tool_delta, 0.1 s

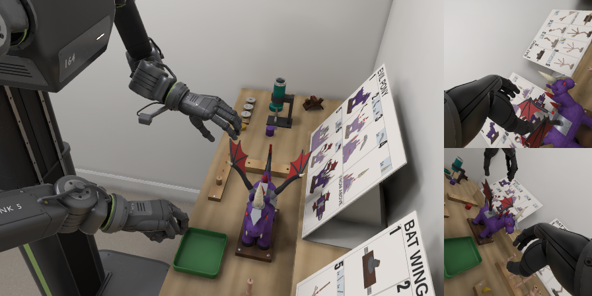R -90 578 478, 33 94 9, 90 -34 27, 30, tips 12 18 104, 20 61 105, 5 61 105, -8 34 55, -18 33 50. L 9 502 685, 57 82 -6, -69 52 50, 60, tips 12 -3 105, 18 -76 105, 3 -76 106, -11 -75 102, -23 -77 91. Base. Camera 796, 1 62 79, 100 -2 0

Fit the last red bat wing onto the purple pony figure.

done
